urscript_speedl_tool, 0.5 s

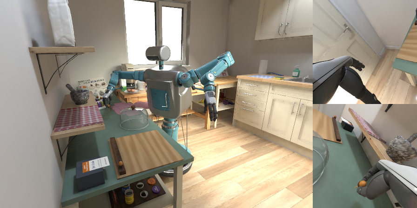R -422 411 1297, 0 100 -1, -51 -1 -86, 7, tips 15 31 124, 16 60 126, 7 45 63. L 297 346 868, 0 100 0, -4 0 100, 96, tips 15 12 123, 21 -106 124, 4 -106 125. Base. Camera 556, -1 30 95, 100 2 0

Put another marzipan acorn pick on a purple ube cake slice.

speedl(in_tool([-0.220, -0.151, -0.001, 0.01, 0.00, 0.38]), a=5) # right
rq_move(255) # right
set_thumb([0.000, 0.000, 0.000]) # right
set_index([0.000, 0.000, 0.000]) # right
set_middle([0.000, 0.000, 0.000]) # right
speedl(in_tool([0.000, 0.000, 0.000, 0.00, 0.00, 0.00]), a=5) # left
rq_move(0) # left
set_thumb([0.000, 0.000, 0.000]) # left
set_index([0.000, 0.000, 0.000]) # left
set_middle([0.000, 0.000, 0.000]) # left
set_base([0.000, 0.000, 0.000])
